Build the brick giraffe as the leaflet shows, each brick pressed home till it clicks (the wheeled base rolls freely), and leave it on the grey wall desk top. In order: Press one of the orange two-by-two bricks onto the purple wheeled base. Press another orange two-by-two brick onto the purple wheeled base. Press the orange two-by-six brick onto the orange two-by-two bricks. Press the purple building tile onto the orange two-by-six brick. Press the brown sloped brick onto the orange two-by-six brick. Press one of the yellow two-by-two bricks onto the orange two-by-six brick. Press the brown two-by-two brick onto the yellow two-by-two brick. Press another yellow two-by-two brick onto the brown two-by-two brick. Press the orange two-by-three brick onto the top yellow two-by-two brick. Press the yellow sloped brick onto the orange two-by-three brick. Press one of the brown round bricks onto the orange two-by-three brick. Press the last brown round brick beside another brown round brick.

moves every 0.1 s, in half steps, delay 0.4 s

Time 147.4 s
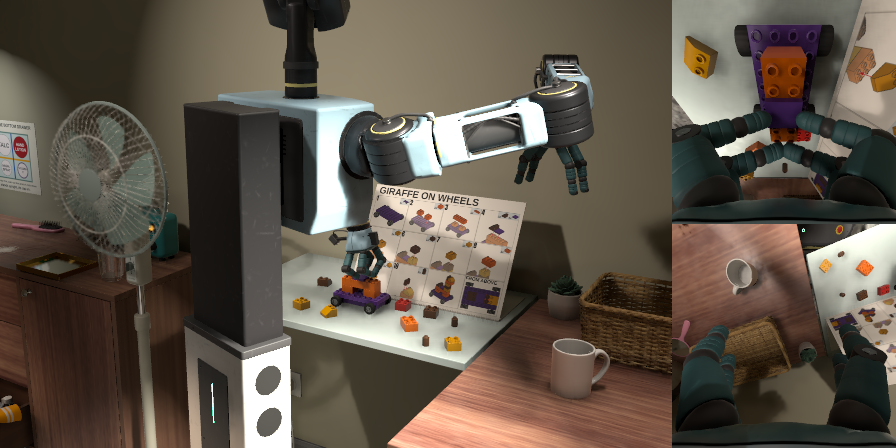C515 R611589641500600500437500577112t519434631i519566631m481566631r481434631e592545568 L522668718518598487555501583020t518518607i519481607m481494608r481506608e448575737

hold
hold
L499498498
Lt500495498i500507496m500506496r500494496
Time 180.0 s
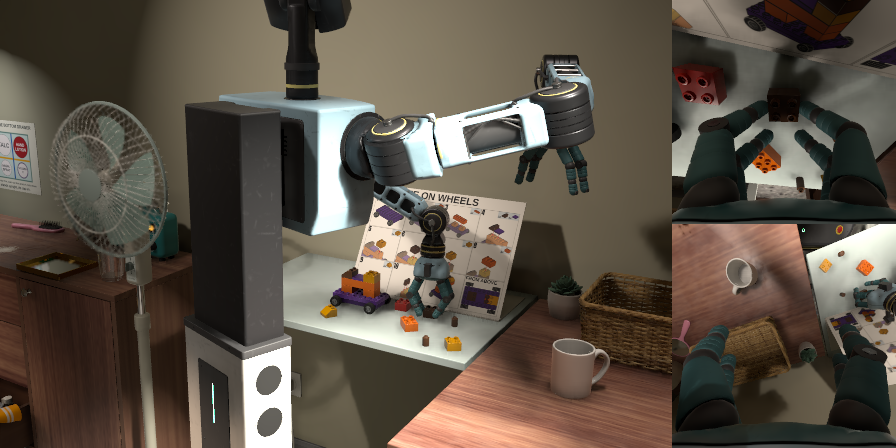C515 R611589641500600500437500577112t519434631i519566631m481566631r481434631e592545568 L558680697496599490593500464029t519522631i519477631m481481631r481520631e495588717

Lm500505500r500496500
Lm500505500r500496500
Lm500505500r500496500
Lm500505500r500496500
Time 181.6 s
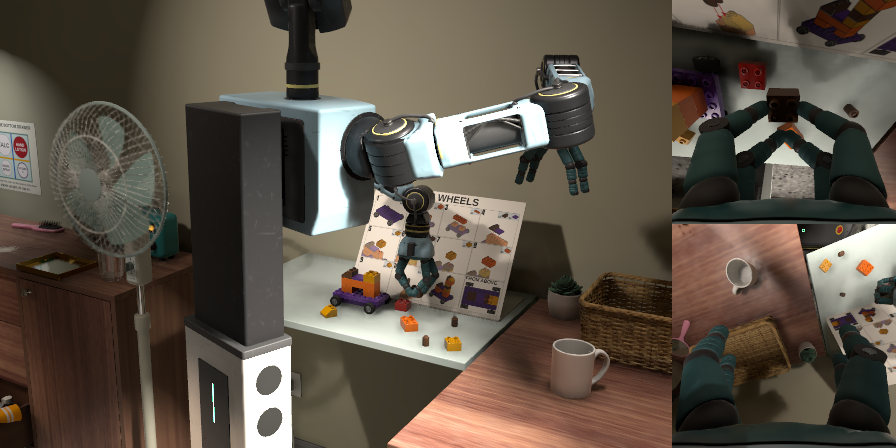C515 R611589641500600500437500577112t519434631i519566631m481566631r481434631e592546568 L547666702497600491591499458025t519519630i519479631m481497630r481506630e483578729

L440480522499508502500
L464496513499506502500
hold
hold
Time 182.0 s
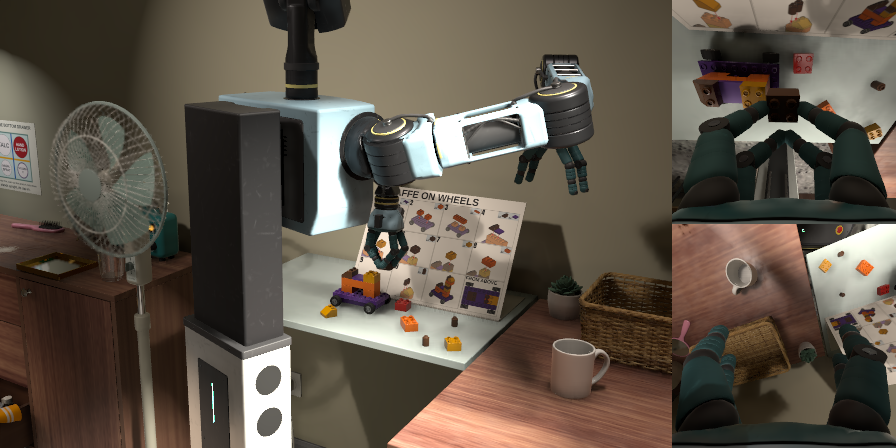C515 R611589641500600500437500577112t519434631i519566631m481566631r481434631e592546568 L529652709496600491586499449025t519519630i519479631m481497630r481506630e464569737

hold
hold
L499510498503500503500
L499522498506498505500
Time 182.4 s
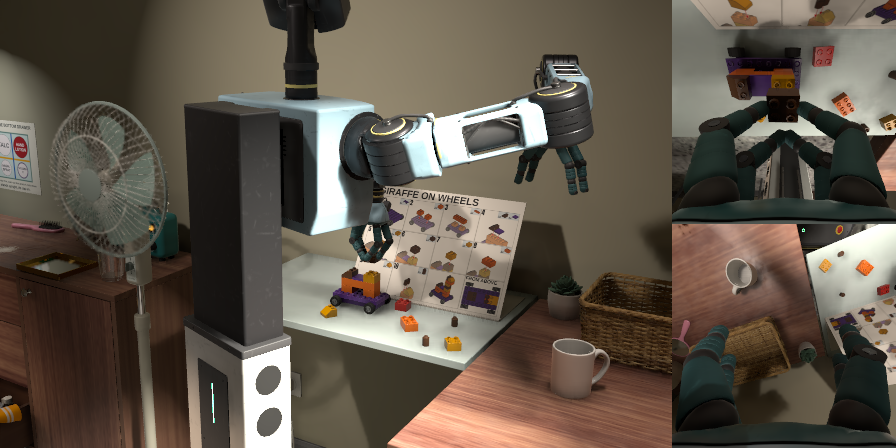C515 R611589641500600500437500577112t519434631i519566631m481566631r481434631e592546568 L522650712495599491584499446025t519519630i519479631m481497630r481506630e456568738

L499526498506498505500e524506497
L499524498e520500498
Le512500499
L498508499
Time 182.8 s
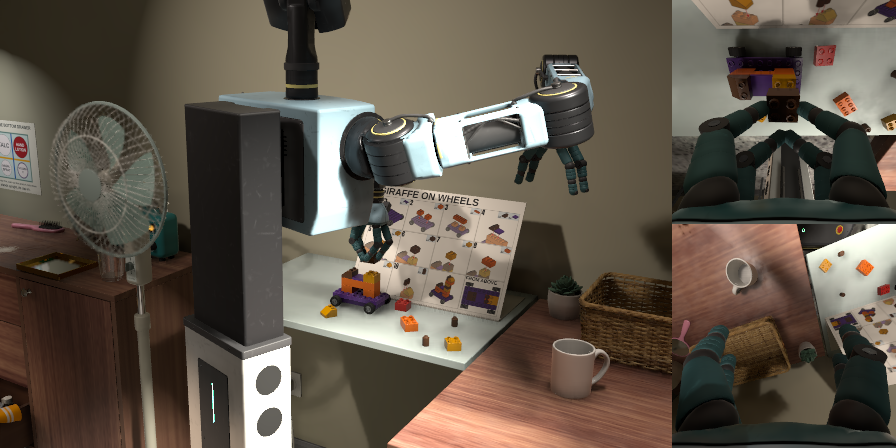C515 R611589641500600500437500577112t519434631i519566631m481566631r481434631e592546568 L522650712494599491584500446025t519519630i519479631m481497630r481506630e456568738

hold
hold
hold
L500502500
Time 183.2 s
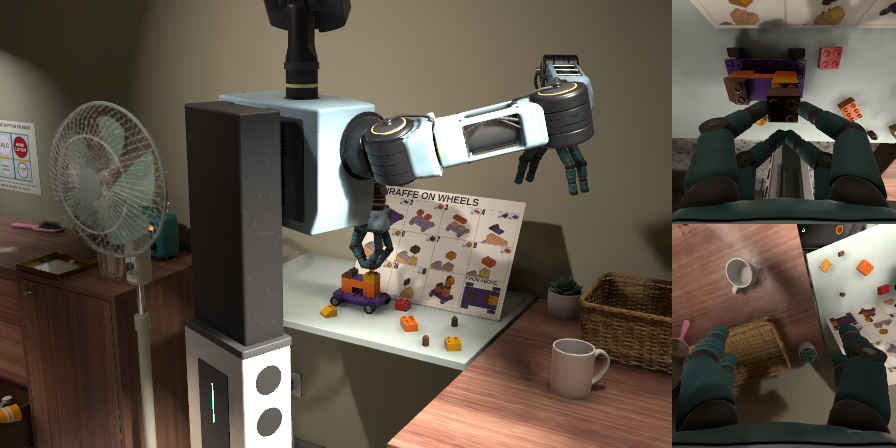C515 R611589641500600500437500577112t519434631i519566631m481566631r481434631e592545568 L522654712492599493584503447025t519519630i519479631m481497630r481506630e459568738

L500508500
L500510500
L499510498
L498508499
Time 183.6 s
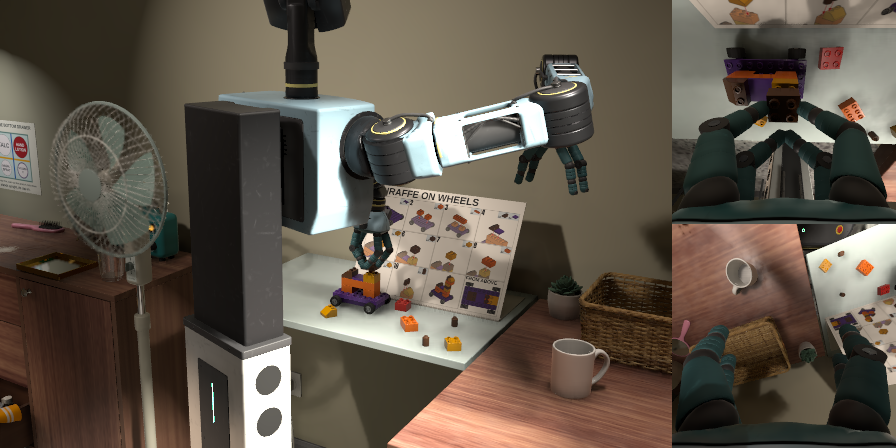C515 R611589641500600500437500577112t519434631i519566631m481566631r481434631e592545568 L522655712492599493584503447025t519519630i519479631m481497630r481506630e459569738

L498510499
L498512499
L498514499
L498518499
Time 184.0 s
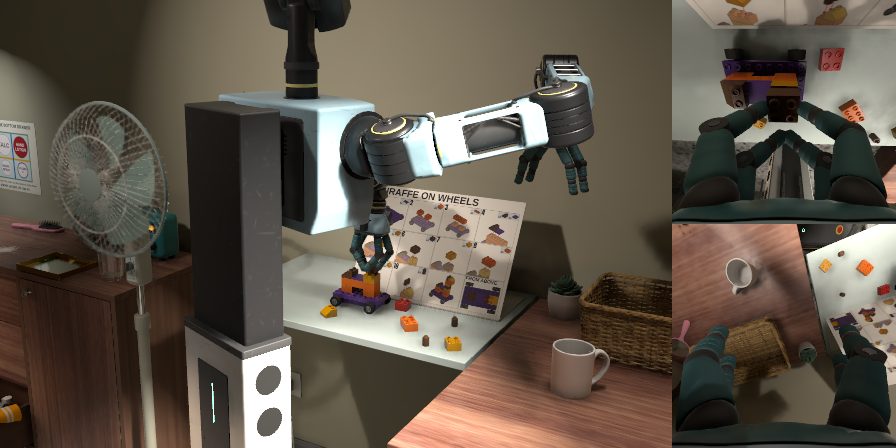C515 R611589641500600500437500577112t519434631i519566631m481566631r481434631e592545568 L522656712492599493584503447025t519519630i519479631m481497630r481506630e460569738

L498522501
L498520501
L496516501
L496508501
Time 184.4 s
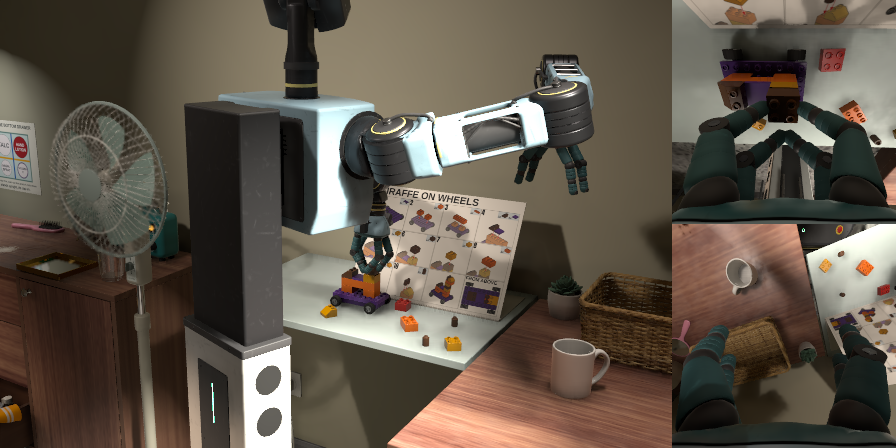C515 R611589641500600500437500577112t519434631i519566631m481566631r481434631e592545568 L522658712493600494584503447025t519519630i519479631m481497630r481506630e460570738

L494500502
L496498501
hold
hold
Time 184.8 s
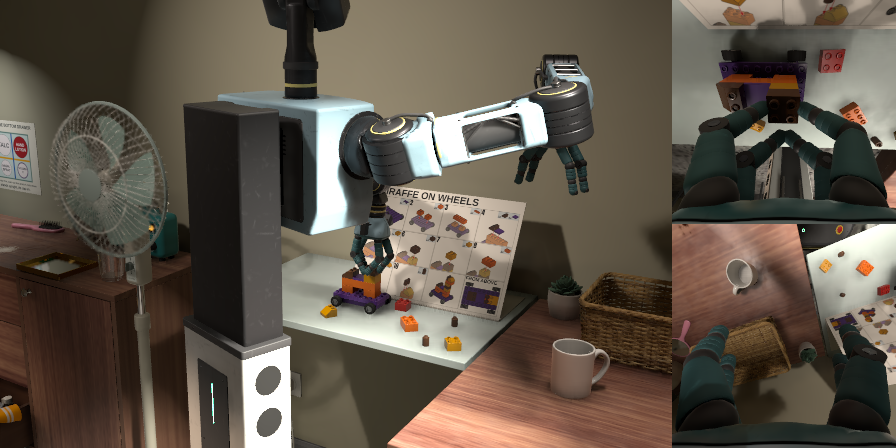C515 R611589641500600500437500577112t519434631i519566631m481566631r481434631e592545568 L522658712493600495584503447024t519519629i519479631m481497630r481506630e461570737

hold
hold
hold
Lt500487495i500522491m500520488r500481489
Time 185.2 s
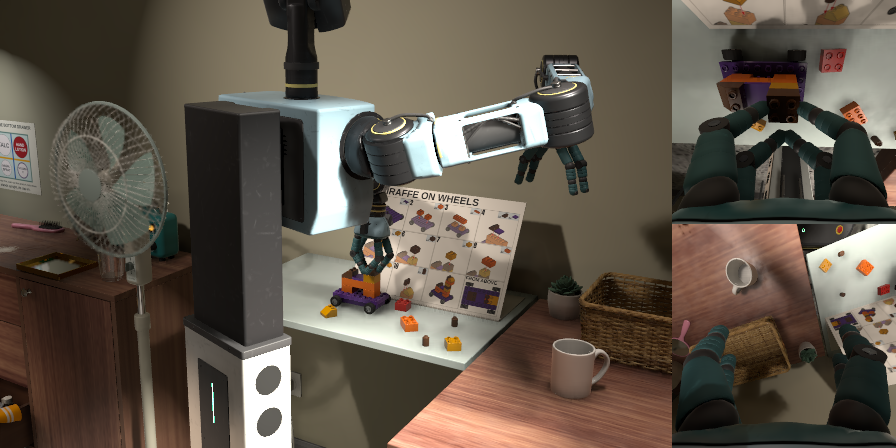C515 R611589641500600500437500577112t519434631i519566631m481566631r481434631e592545568 L522658712493600494584503447025t519519629i519479631m481497630r481506630e460570737

Lt501500500i500499500m500499500r500499500
Lt500502500i500498500m500498500r500502500
Lt500504500i500496500m500496500r500504500
Lt500511501i500491500m500485500r500516500
Lt500519501i500483500m500473500r500524500
Lt500512501i500489500r500522500
